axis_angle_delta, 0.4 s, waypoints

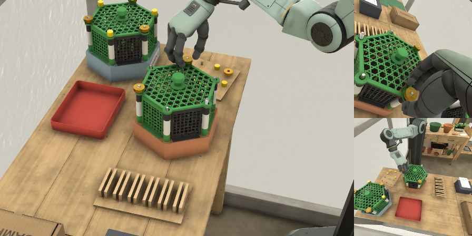R 280 -528 187, 2 -1 -100, 100 -1 2, 35, tips 19 29 149, 31 83 150, 8 84 150, -13 49 80. Camera 1018 432 1038, -44 -60 -67, -82 57 3

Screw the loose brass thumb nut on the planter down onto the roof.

position: 0.0 0.0 0.0; rotation: 0.01 0.00 1.00 35.2; gripper: 3.5; thumb: 0.1 0.0 0.0; middle: 0.0 0.0 0.0; ring: 0.0 0.0 0.0
